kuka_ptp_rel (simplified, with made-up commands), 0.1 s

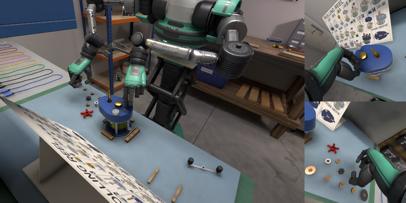R joints 89 65 -109 115 38 -52 73, 493 -235 93, 1 0 -100, 100 -1 1, 19, tips 17 24 106, 17 71 107, 7 43 74, -10 40 66, -21 39 59. L joints 79 26 -89 107 39 -103 109, 478 48 152, 3 1 -100, -85 -53 -3, 19, tips 14 -29 124, 24 -63 125, 6 -65 125, -10 -41 56, -22 -41 51. Torso joints 293. Base. Camera 857 358 525, -70 -38 -60, -56 82 12

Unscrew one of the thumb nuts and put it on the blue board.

R: PTP_REL {A1 -0.01, A2 0.04, A3 -0.01, A4 -0.04, A5 0.02, A6 0.08, A7 -0.04}
R: GRIP(18.4)
L: PTP_REL {A1 0.40, A2 4.76, A3 -0.35, A4 2.80, A5 0.15, A6 9.68, A7 -11.19}
L: GRIP(23.0)
